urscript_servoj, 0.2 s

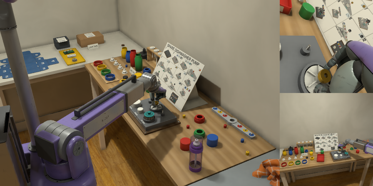R joints -40 87 128 4 -50 -7, 580 482 923, 0 -1 -100, 70 72 0, 15, tips 14 23 122, 15 72 123, 6 35 84, -8 31 77, -18 32 69. Torso joints 662. Base. Camera 101 -940 1856, 23 84 -50, 96 -29 -5
servoj([-0.7022, 1.5098, 0.128, 0.0716, -0.8702, -0.1292])
rq_move(213)
set_thumb([0.014, 0.023, 0.122])
set_index([0.015, 0.072, 0.123])
set_middle([0.006, 0.035, 0.084])
set_ring([-0.008, 0.031, 0.077])
set_little([-0.018, 0.032, 0.069])
set_torso([0.662])
set_base([0.000, 0.000, 0.0000])

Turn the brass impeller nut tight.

servoj([-0.6252, 1.5110, 0.153, 0.4428, -1.0135, -0.7902])
rq_move(214)
set_thumb([0.015, 0.024, 0.122])
set_index([0.015, 0.071, 0.123])
set_middle([0.006, 0.036, 0.086])
set_ring([-0.008, 0.031, 0.078])
set_little([-0.018, 0.032, 0.071])
set_base([0.000, 0.000, -0.0001])
